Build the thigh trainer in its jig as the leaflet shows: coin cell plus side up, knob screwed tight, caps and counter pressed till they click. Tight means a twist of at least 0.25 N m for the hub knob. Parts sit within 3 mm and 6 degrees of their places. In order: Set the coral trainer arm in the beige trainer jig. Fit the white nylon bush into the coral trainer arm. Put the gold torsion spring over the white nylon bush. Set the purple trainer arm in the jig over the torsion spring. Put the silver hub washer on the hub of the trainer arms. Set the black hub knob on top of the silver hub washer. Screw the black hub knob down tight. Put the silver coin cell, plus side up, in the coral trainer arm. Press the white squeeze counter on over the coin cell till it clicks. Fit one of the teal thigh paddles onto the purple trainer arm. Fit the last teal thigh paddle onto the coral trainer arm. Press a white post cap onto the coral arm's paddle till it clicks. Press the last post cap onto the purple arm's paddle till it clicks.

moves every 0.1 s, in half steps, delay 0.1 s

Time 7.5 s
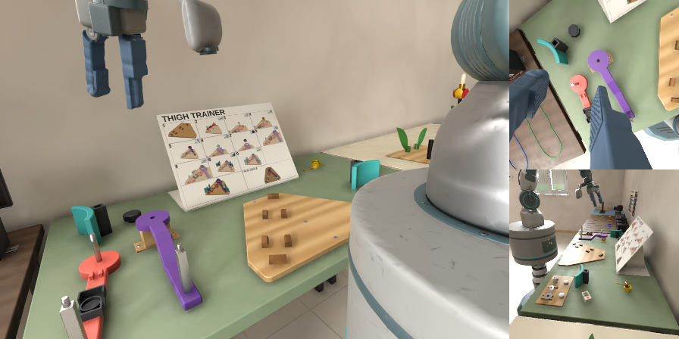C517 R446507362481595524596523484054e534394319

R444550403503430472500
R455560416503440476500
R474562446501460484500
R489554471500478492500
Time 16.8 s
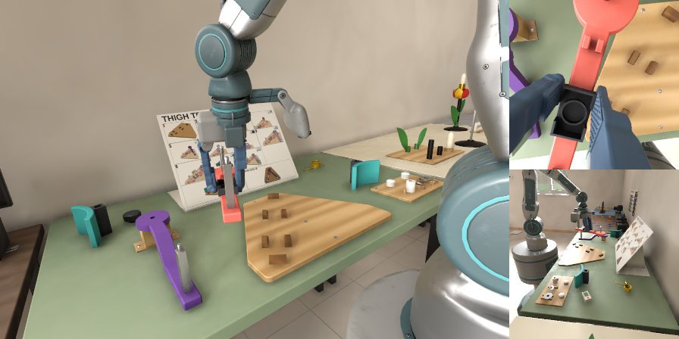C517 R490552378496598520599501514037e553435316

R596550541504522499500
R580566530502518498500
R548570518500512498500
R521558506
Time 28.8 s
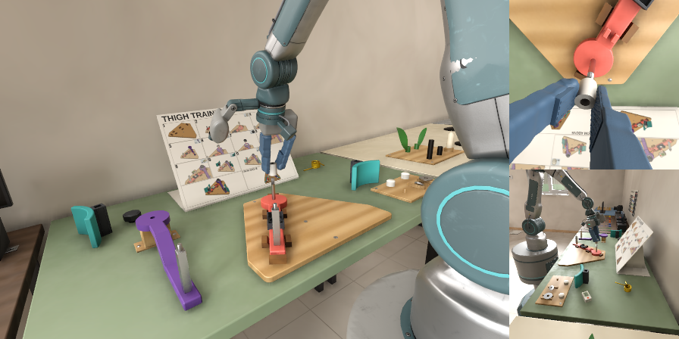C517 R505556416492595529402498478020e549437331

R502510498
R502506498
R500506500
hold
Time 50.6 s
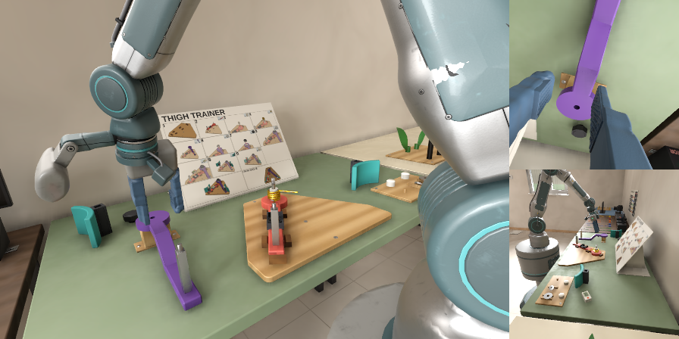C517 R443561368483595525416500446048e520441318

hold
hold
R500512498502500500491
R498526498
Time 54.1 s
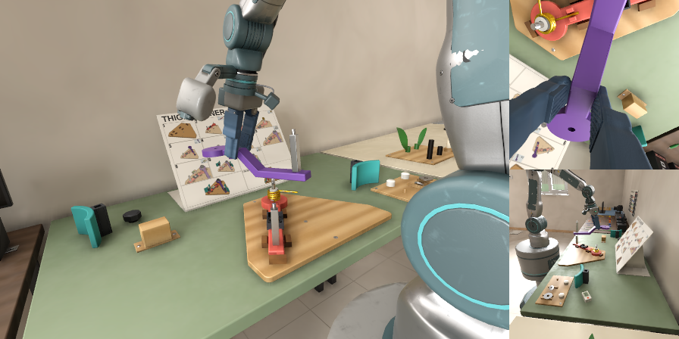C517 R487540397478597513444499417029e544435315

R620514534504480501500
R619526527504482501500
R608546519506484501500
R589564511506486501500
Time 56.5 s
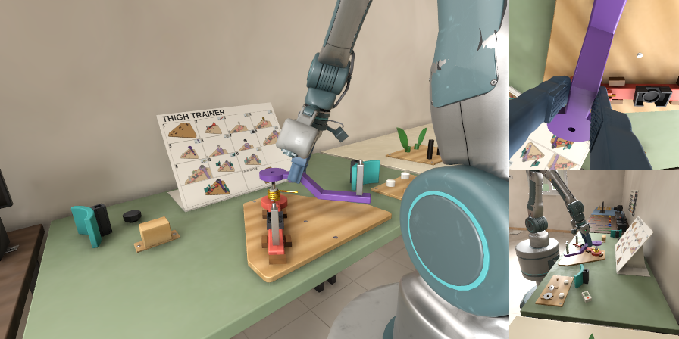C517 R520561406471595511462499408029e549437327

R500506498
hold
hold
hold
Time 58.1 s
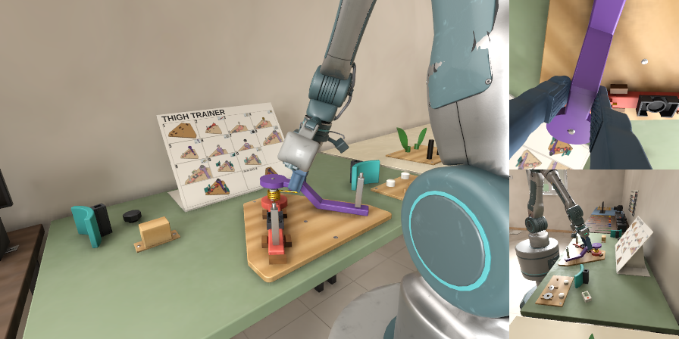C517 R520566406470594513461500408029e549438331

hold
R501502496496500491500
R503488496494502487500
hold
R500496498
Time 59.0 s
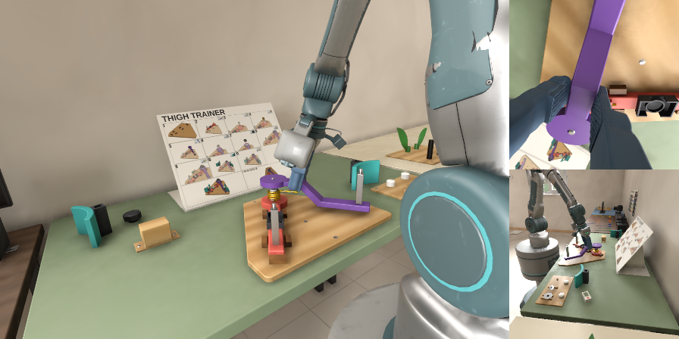C517 R521565406475596511461500408029e548438330

hold
hold
R501496496502504500500
R499496494
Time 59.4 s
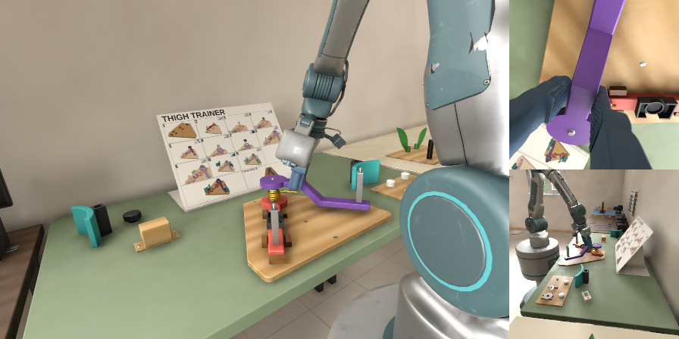C517 R521566406476596510463500407029e548439331

R499496494500506500500
R501498496500506500500
R500498498
hold
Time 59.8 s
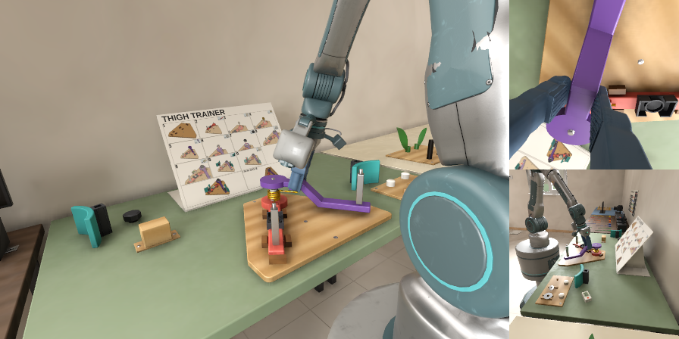C517 R521566406475596511460500409029e548438330

R502496500498498498500
R502496502500496498500
hold
R500498498
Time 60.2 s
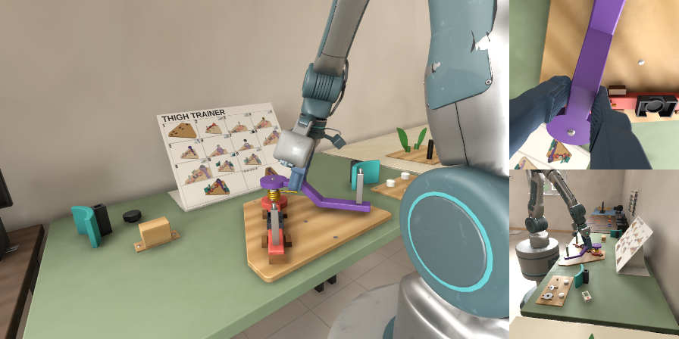C517 R521566406476596510461500408029e548438331

R500502498
R500508498
R500512498
R500512498
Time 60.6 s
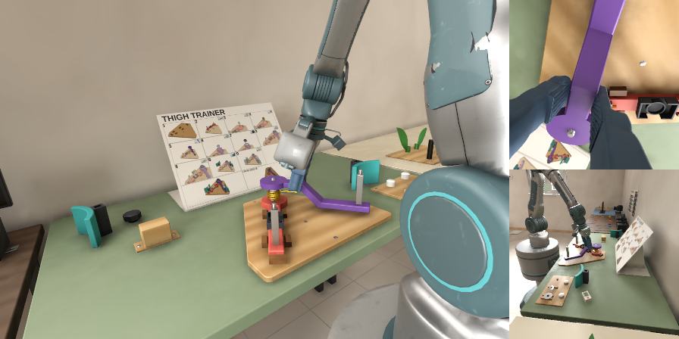C517 R521567406476596511461501408029e548439331

hold
hold
hold
R502498498500500502512
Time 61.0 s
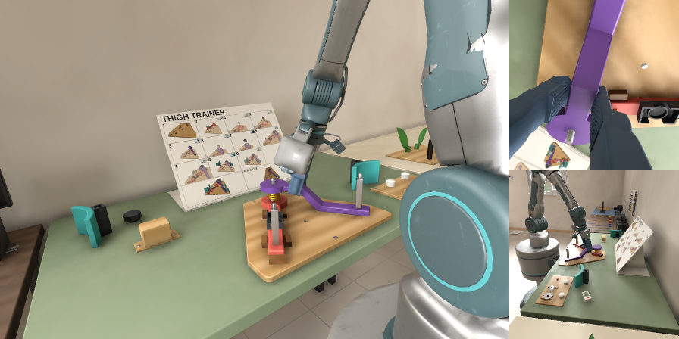C517 R521569406476596511461500408029e547439333

hold
R500498498500500500500
R500498498
hold
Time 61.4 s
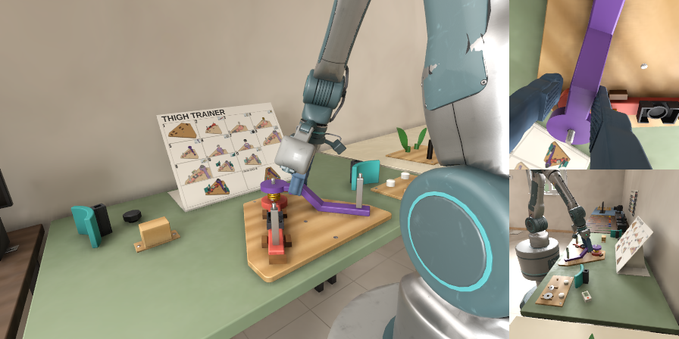C517 R521569406475596510461500408041e547439333

hold
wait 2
R499498496
R497492493
R497466493
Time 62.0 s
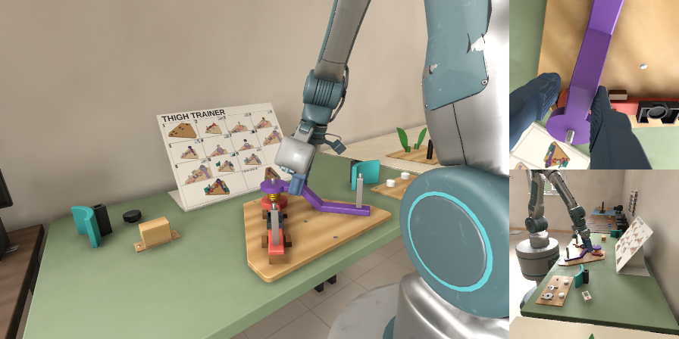C517 R521569406475596510461500408041e547439333

R504438499500504500500
R527430507502528502500
R553442519501554504512
R576462527502576509500
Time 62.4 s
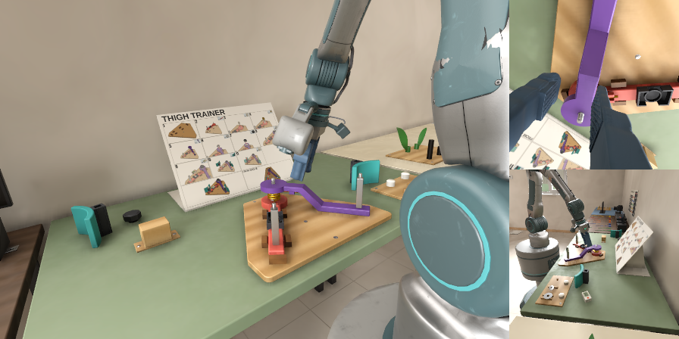C517 R524557407476596514449500414041e549437325

R589480534502588511500
R595490535502594513500
R595492535501594515500
R595494533501594515500
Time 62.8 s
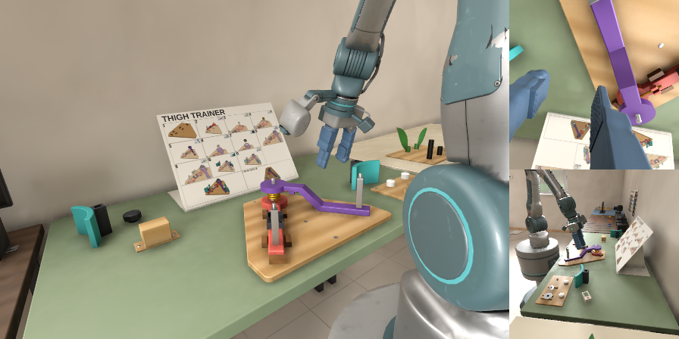C517 R542553414482594528408494461053e552436320

R598498531501594516500
R600498532501592516500
R600498532500592518500
R600500532500592518500
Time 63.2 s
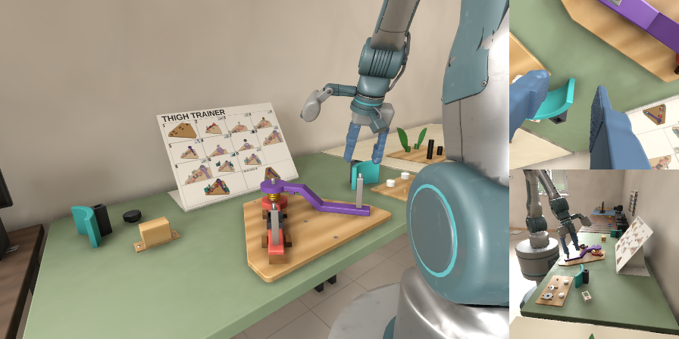C517 R563553421493593537405482527053e555436321

R602502532500594520500
R602502532498592520500
R602504532498592520500
R602506532498592520500
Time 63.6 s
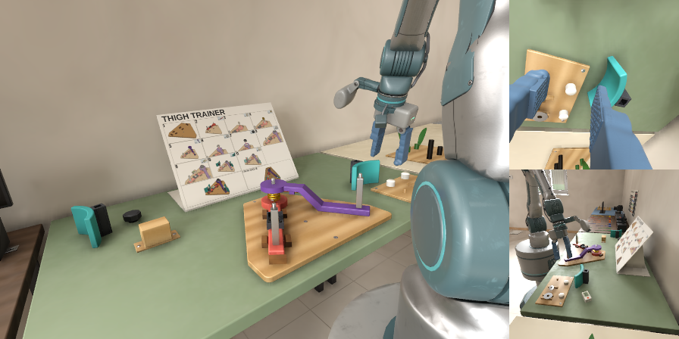C517 R584554428503593536447471579053e560438329

R604508531498594520500
R604510531497594518500
R604514531495592517500
R602520530495592517500
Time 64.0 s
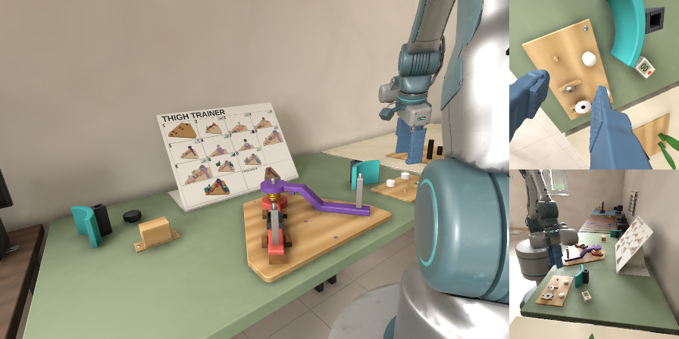C517 R605556435511595528513470595053e567443340

R602528528493592515500
R593538526491584513500
R577548521492572511500
R549554512495546505500
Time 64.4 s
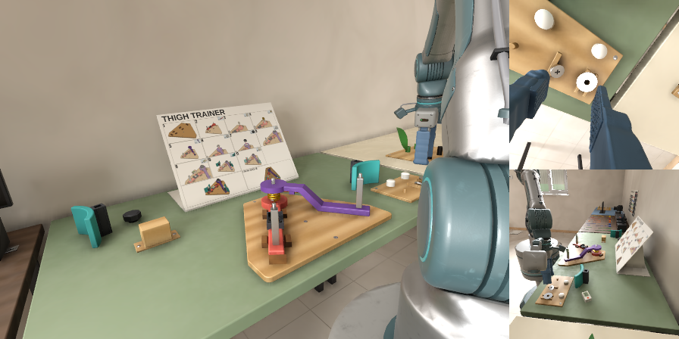C517 R626563442513598514570481569053e578453355

R520550504498520500500
R502528500
R498508500
hold
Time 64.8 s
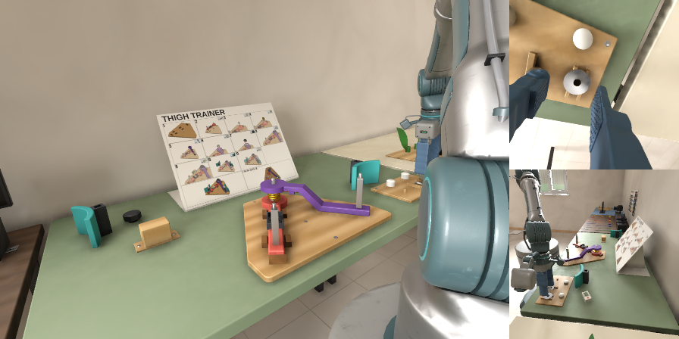C517 R630571443514599510580483558053e583460362

R498498498500500500500
hold
R498500498500500500493
R500516500
R502532502
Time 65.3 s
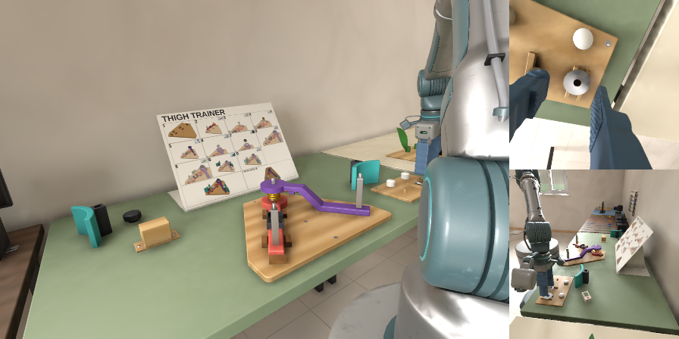C517 R630572443514599510579483558052e583460363

R502536500
R498526498
R497512495
R494502497
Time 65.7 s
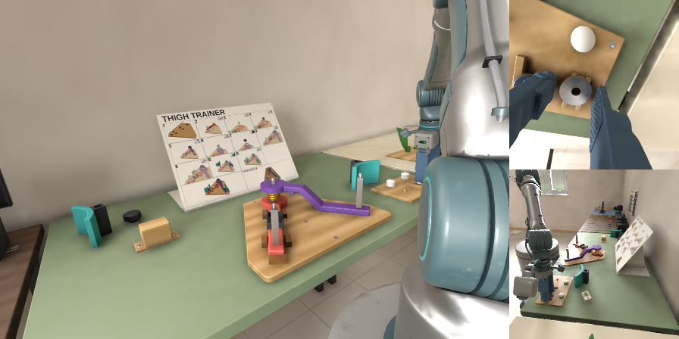C517 R630579443514599510579483558046e585463365

R496498497
hold
hold
R498496498502500500492
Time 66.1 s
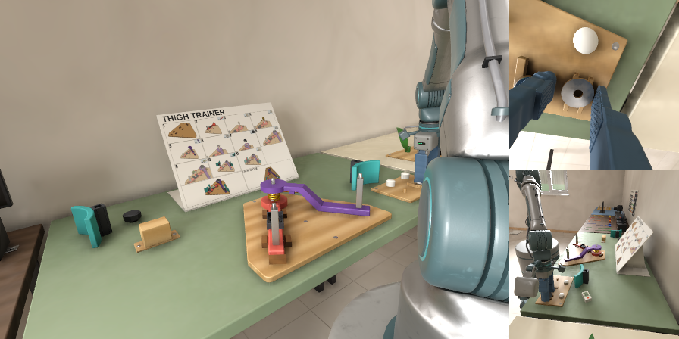C517 R630579443514599510579483558046e585463365

hold
hold
hold
R498498498500500500489
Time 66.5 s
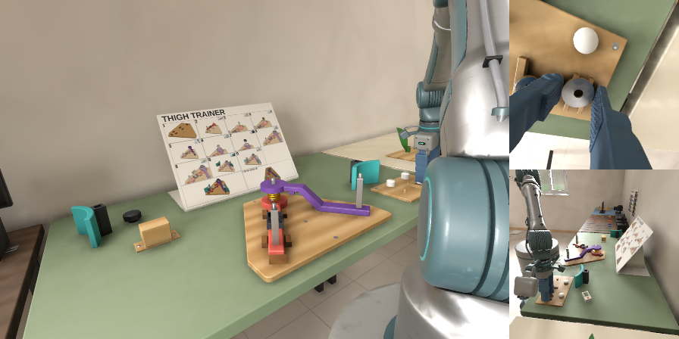C517 R630579443514598511579483558038e585463365

hold
hold
hold
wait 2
R493464496
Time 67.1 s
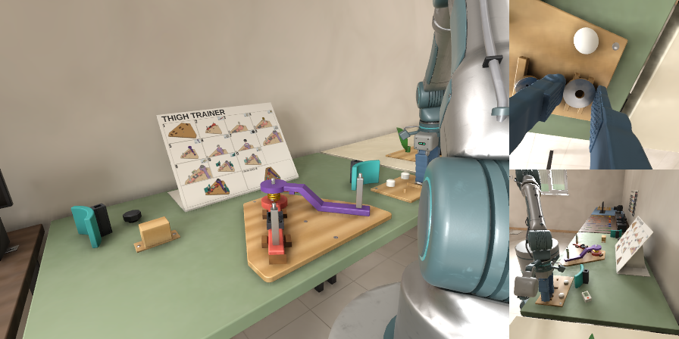C517 R630579443514599510579483558036e585463365

R479434494500496500500
R443418489500484500500
R408430482500474500500
R384442479500468500500
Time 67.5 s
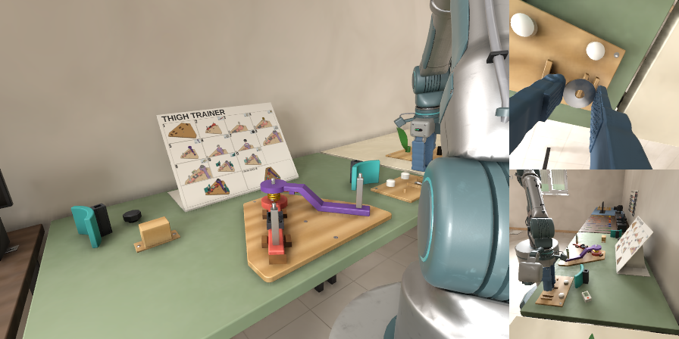C517 R622567442513598512575482564036e580457360

R376456476498466500500
R374470475498464502500
R372476477500462502500
R370480476500460502500
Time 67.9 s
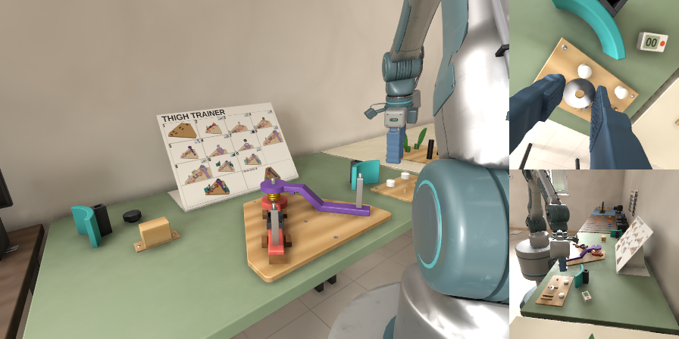C517 R597559437511598514556482581036e568448350

R368484476500458502500
R368488476500458502500
R368488476499458504500
R369490474499456504500
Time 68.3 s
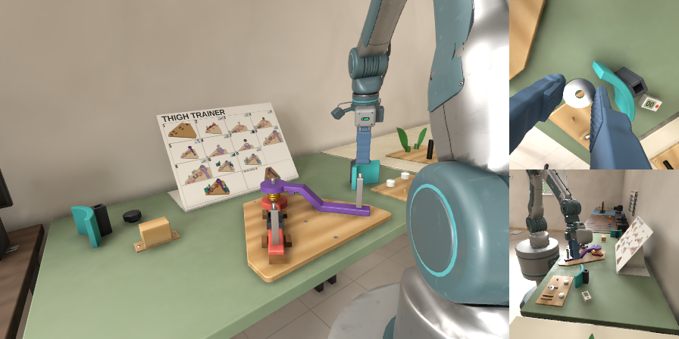C517 R570556432506598517530482594036e558442342

R369492474500454502500
R366494476502454502500
R366496476502454502500
R367496474500454502500
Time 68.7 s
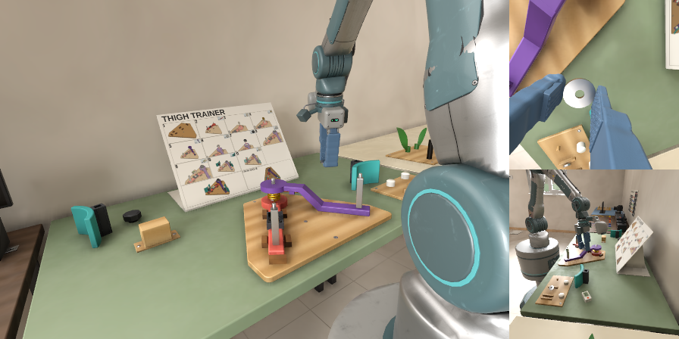C517 R543555427500598518498482598036e550440336

R369496474500454502500
R370498476499454504500
R380500478499456504500
R412508483500468502500
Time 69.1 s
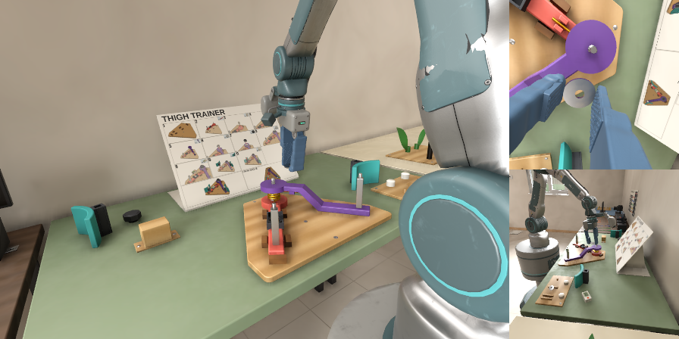C517 R516555421494598517466482592036e544440334

R445516489502482502500
R476514495
R494504499500498502500
R500498498
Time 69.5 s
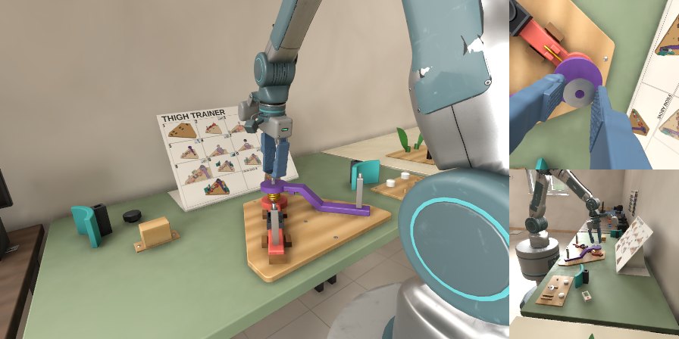C517 R506557420492598517456481588036e540441335

hold
hold
R500502498
R502508498500498500500
R502512498
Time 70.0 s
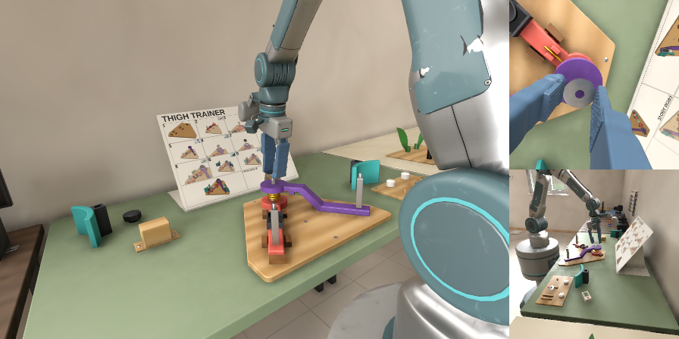C517 R506558420491598516456482588036e540441335

R502512500
R500510500
R500508498
R500510498
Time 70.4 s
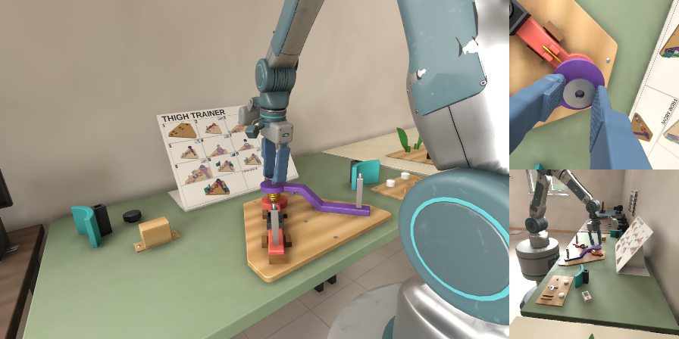C517 R506561420491598516455482587036e539441337

R500512498
hold
hold
hold
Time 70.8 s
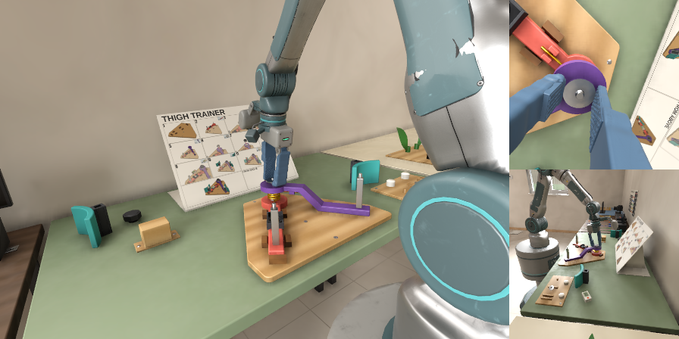C517 R506563420491598516455482587036e539442338

hold
R500498498500500500510
R500498498500500500508
hold
hold
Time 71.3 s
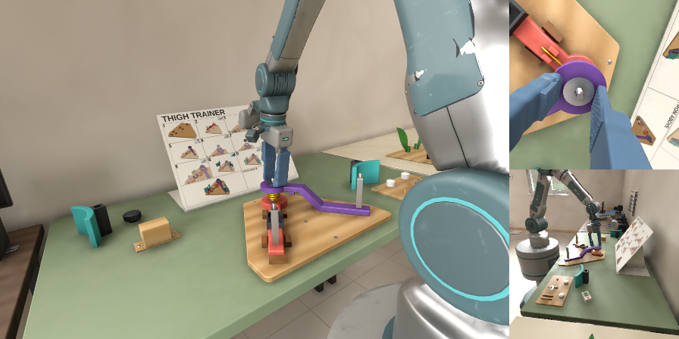C517 R506563420491598516455482587044e539442338

hold
R500498500
R500494502
R500476502
R500462500
